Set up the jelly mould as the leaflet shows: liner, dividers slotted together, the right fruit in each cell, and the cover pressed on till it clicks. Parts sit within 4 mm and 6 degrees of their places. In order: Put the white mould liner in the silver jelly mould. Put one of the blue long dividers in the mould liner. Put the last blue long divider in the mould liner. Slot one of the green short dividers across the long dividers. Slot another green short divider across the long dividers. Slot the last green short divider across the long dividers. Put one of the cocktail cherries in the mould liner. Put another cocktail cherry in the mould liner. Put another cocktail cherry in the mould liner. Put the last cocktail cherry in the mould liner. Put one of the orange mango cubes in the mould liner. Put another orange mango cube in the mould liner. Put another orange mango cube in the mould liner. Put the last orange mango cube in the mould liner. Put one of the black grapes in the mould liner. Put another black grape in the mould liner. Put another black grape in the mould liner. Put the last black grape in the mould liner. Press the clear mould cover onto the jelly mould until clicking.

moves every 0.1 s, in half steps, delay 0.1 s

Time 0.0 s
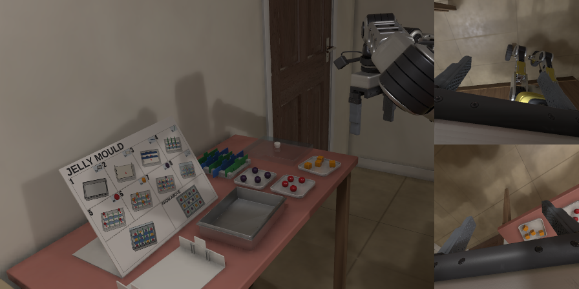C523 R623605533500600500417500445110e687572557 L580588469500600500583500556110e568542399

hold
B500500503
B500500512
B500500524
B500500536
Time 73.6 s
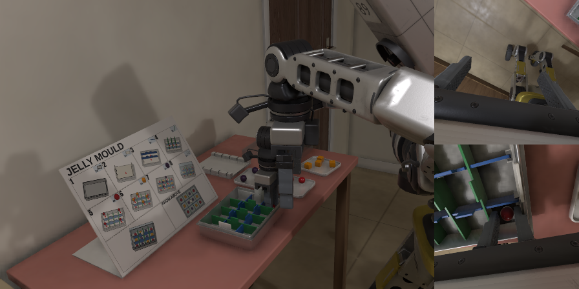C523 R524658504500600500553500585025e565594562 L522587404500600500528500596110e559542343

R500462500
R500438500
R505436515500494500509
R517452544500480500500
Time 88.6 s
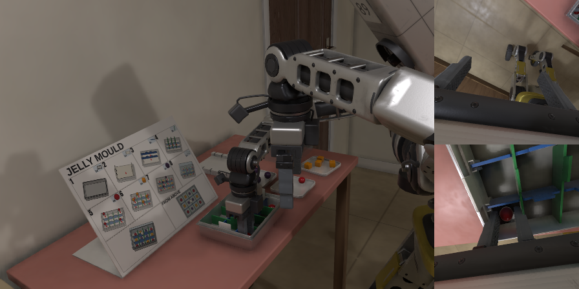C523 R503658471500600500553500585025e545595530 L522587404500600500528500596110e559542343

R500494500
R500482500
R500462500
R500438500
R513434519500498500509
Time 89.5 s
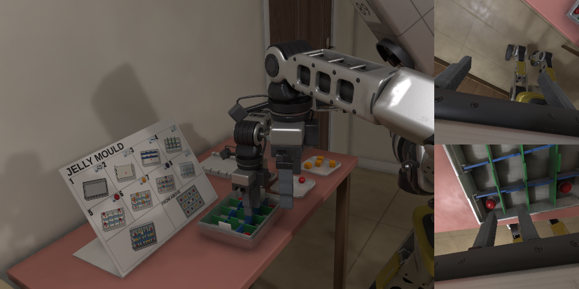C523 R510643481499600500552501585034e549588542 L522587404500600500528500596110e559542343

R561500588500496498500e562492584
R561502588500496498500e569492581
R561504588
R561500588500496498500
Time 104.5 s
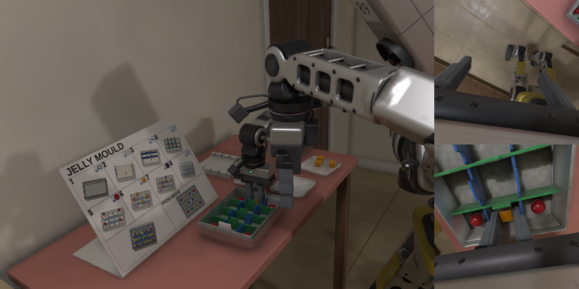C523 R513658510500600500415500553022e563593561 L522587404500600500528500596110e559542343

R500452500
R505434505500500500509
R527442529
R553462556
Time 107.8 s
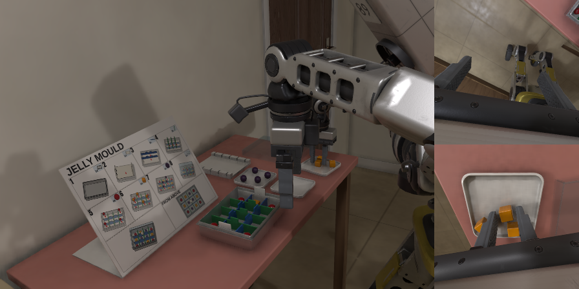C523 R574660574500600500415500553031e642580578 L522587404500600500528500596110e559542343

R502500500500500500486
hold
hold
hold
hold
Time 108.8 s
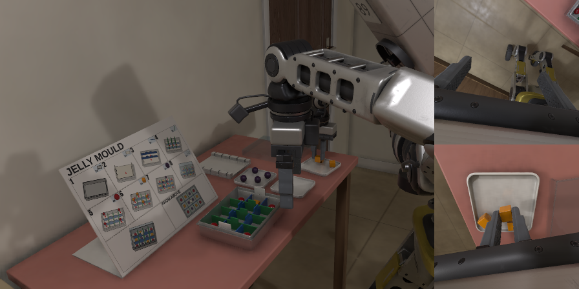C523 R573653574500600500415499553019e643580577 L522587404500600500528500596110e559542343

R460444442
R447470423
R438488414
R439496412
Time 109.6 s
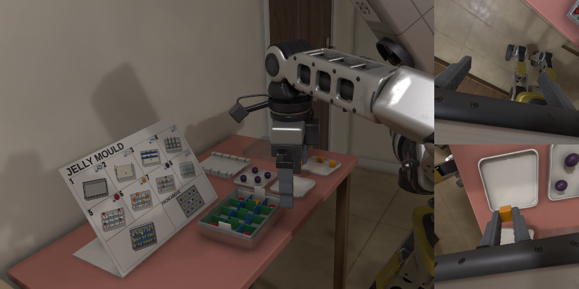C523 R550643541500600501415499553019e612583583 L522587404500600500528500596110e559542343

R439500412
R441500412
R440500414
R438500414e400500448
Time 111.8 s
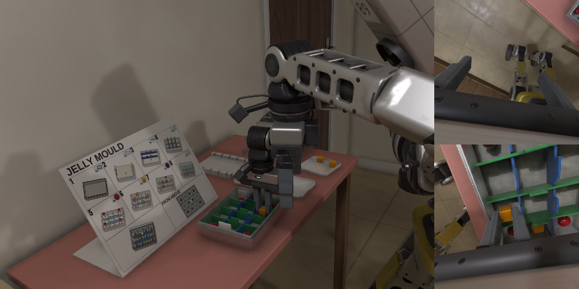C523 R517655493500600500415500553019e556592553 L522587404500600500528500596110e559542343

R500516500
R500510500500502500500
hold
hold
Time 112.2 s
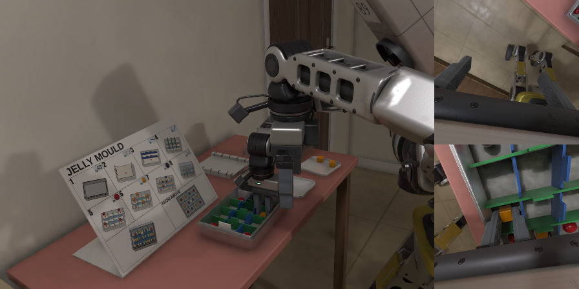C523 R517658493500600500415500553019e556594552 L522587404500600500528500596110e559542343

hold
R500500500500500500503
hold
R500492500
R500482500
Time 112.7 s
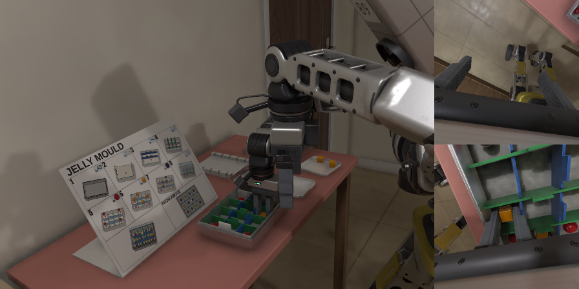C523 R517658493500600500416500554022e556594552 L522587404500600500528500596110e559542343

R500462500
R500440500
R513434521500500500509
R537452555
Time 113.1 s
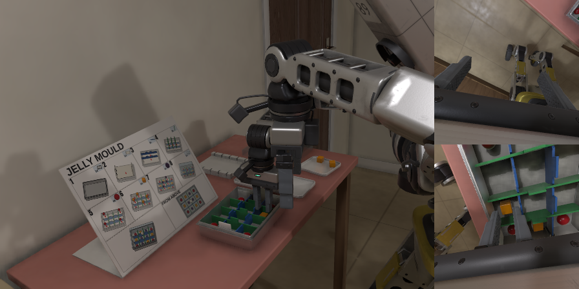C523 R517650493500600500416500554022e556590553 L522587404500600500528500596110e559542343

R555472581500502500500
R561488590
R563498592500502500500e593490571
R563502592500502498500e597490562
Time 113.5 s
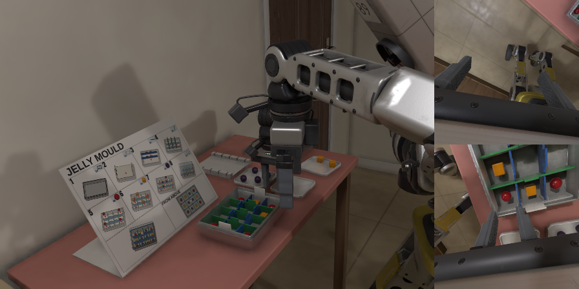C523 R527643508499600500416499555031e569586567 L522587404500600500528500596110e559542343

R563500592500504498500e602490553
R565500593
R564502595500502500500
R562502594500502498500
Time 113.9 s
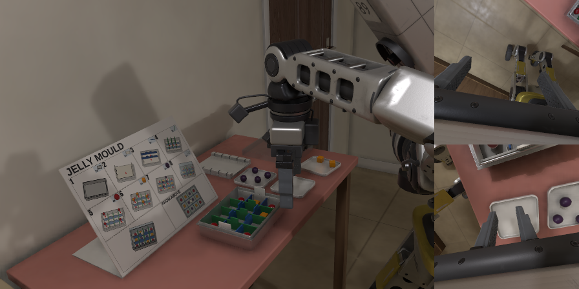C523 R541643528499600500417500556031e592584579 L522587404500600500528500596110e559542343

R563500592500504498500
R563500592
R563500592
R562500594502502500500
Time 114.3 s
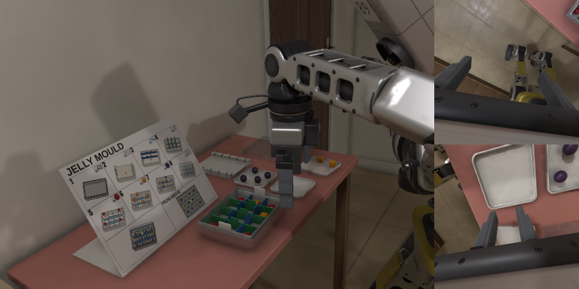C523 R555643549500600499419500558031e618582583 L522587404500600500528500596110e559542343

R562502594502504500500
R563502592500504498500e583492478
R559510588e569496478
R553524581500502500500e556498480
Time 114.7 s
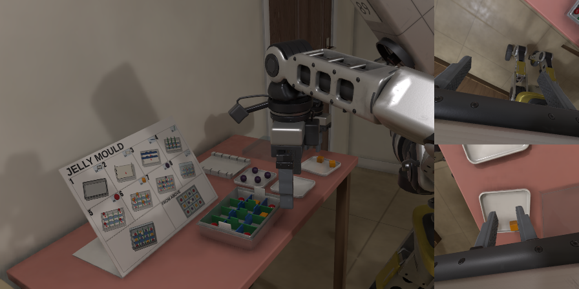C523 R568643569500600500420500560031e640580579 L522588404500600500528500596110e559542343

R540532560
R523532532
R508524512
hold
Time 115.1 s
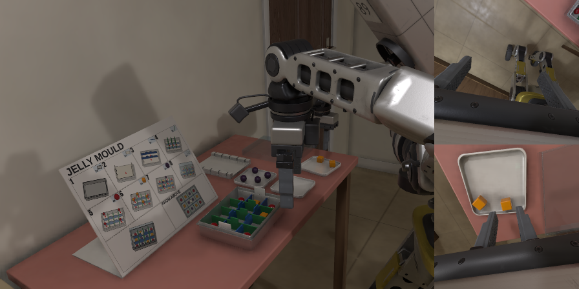C523 R577649582500600499420500560031e647579575 L522587404500600500528500596110e559542343

R500502500
hold
hold
R499516496500506500500
R497532493502508498500
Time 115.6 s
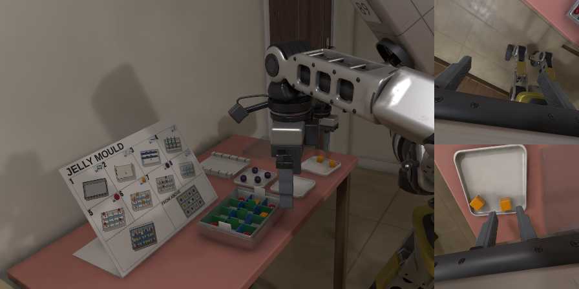C523 R577651583500600500420500560031e647579575 L522587404500600500528500596110e559542343

R499540496502506498500
R500538500500502500500
R502526500
hold
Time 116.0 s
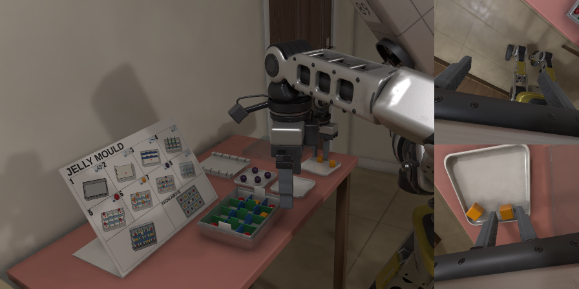C523 R577658582501600500423500564031e645579577 L522587404500600500528500596110e559542343

hold
R500498500500500500486
hold
hold
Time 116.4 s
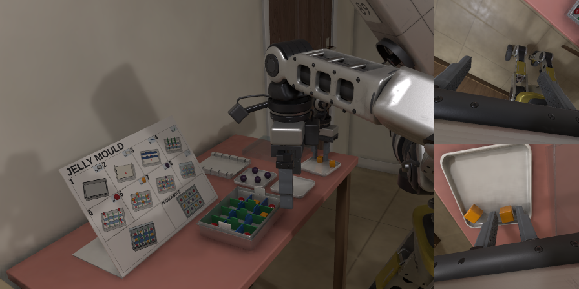C523 R577660582500600500423500564026e644579577 L522587404500600500528500596110e559542343

hold
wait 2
R500480500
R496456497
R479430480
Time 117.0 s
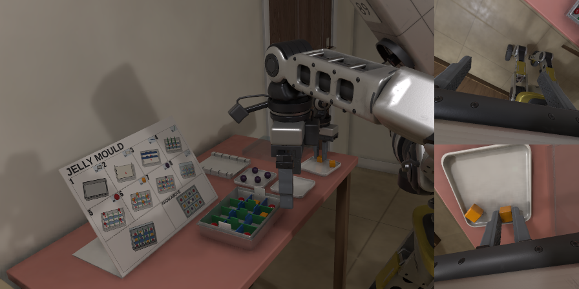C523 R577658582500600500423500564019e645579576 L522587404500600500528500596110e559542343

R456420460500498500500
R430442435500496500500
R414474415500496500500
R405492408500496500500
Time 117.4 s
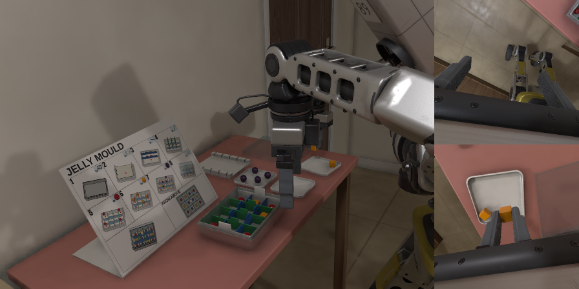C523 R568643574500600501422500563019e640580579 L522587404500600500528500596110e559542343

R405498408500496500500
R405500406498496500500e368508509
R405502406498496500500
R403498407500496502500
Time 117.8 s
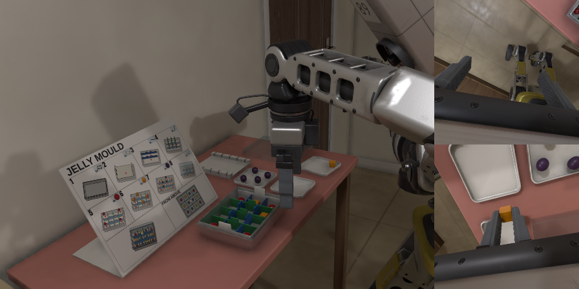C523 R548643553501600500420500560019e613583583 L522587404500600500528500596110e559542343

R403500407500496502500
R405500408500496502500
R405500406500494500500
R403500407e386498433
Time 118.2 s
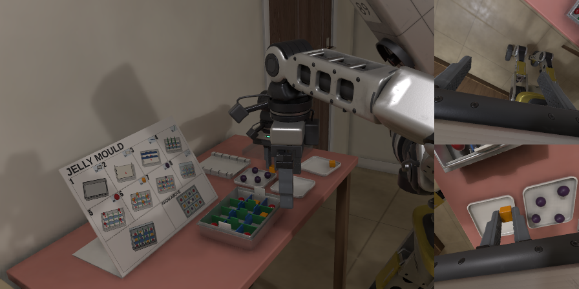C523 R527642533500600500419500558019e584585576 L522587404500600500528500596110e559542343

R403500407500496502500
R403498407500496502500
R406500410500496502500
R413502417500496502500
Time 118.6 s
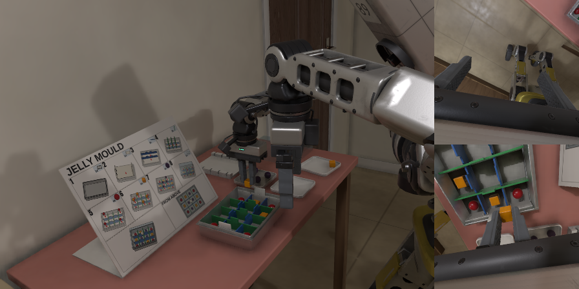C523 R506642512501600501417500555019e560585559 L522587404500600500528500596110e559542343

R425502430500496502500
R448502452
R468502472
R484502489
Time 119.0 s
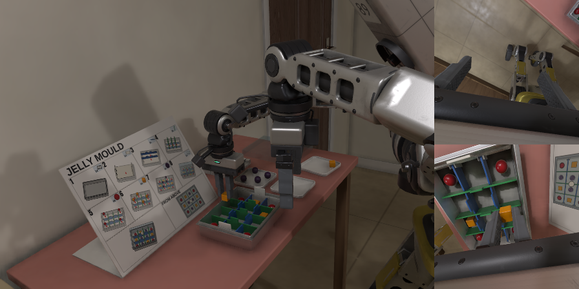C523 R490643497501600501415500553019e548585540 L522587404500600500528500596110e559542343

hold
hold
hold
R502518502498498502500
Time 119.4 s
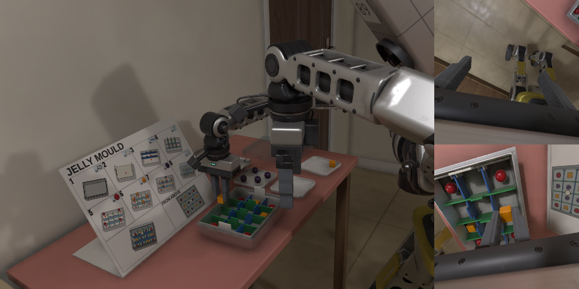C523 R488643495500600500415500553019e546585538 L522587404500600500528500596110e559542343

R502538500
R502548500
R500550500
R500542500
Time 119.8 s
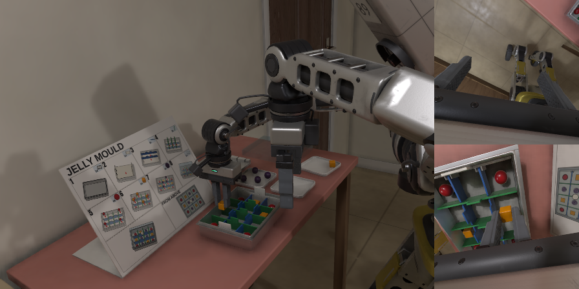C523 R489649495500600499415500553019e547589538 L522587404500600500528500596110e559542343

R500532500
R498522500
R500518500
R500510500
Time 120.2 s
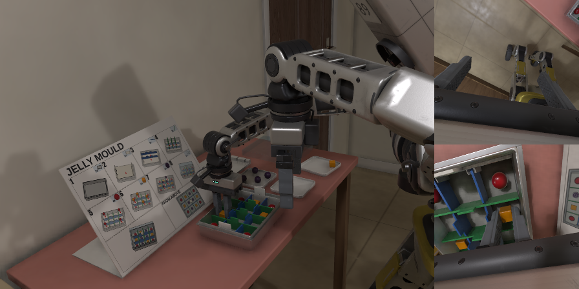C523 R488657495500600499415500553019e547592537 L522587404500600500528500596110e559542343

hold
hold
hold
R500500500500500500503
hold
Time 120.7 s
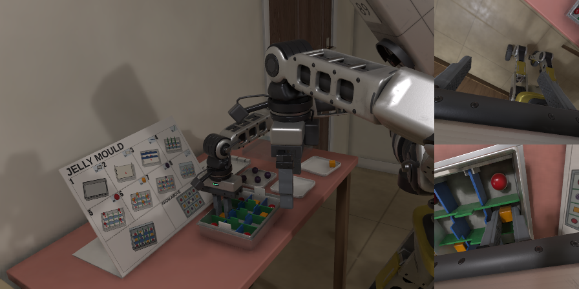C523 R488658495500600500415500553019e547593537 L522587404500600500528500596110e559542343

R500494500
R500482500
R500462500
R500440500
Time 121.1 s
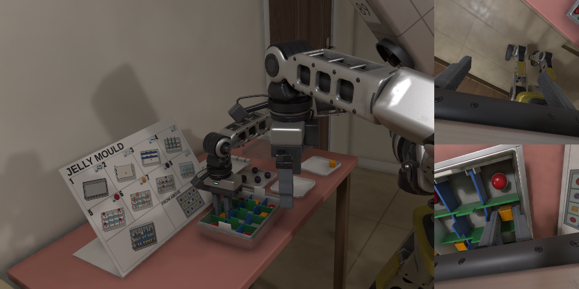C523 R488656495499600499415500553022e547592537 L522587404500600500528500596110e559542343

R521436518500498500509
R561450547500494500500
R589472571500490500500
R600488579500488500500
